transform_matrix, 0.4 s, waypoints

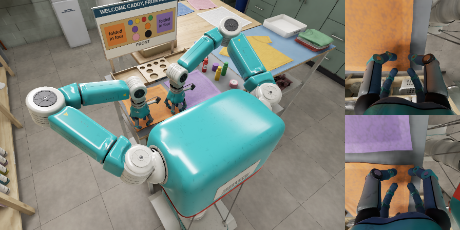R 313 -30 30, 0 0 -100, -65 76 0, 36, tips 0 -24 123, 25 0 123, 0 25 123, -25 0 123. L 321 146 28, -1 -1 -100, -75 -66 1, 36, tips 0 25 123, 25 0 123, 0 -25 123, -25 0 123. Base. Camera -200 326 747, 52 -35 -78, -53 -85 2
right matrix: -0.757 -0.653 0.001 0.313 -0.653 0.757 0.001 -0.030 -0.001 0.000 -1.000 0.030; gripper: 0.036; thumb: 0.000 -0.024 0.123; index: 0.025 0.000 0.123; middle: 0.000 0.025 0.123; ring: -0.025 0.000 0.123
left matrix: 0.658 -0.753 -0.011 0.321 -0.753 -0.658 -0.008 0.146 -0.001 0.013 -1.000 0.028; gripper: 0.036; thumb: 0.000 0.025 0.123; index: 0.025 0.000 0.123; middle: 0.000 -0.025 0.123; ring: -0.025 0.000 0.123
base: 0.000 0.000 0.000

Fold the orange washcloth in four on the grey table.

right matrix: -0.757 -0.654 0.001 0.313 -0.654 0.757 0.001 -0.030 -0.001 0.000 -1.000 0.028
left matrix: 0.659 -0.752 -0.009 0.322 -0.752 -0.659 -0.009 0.147 0.001 0.013 -1.000 0.026
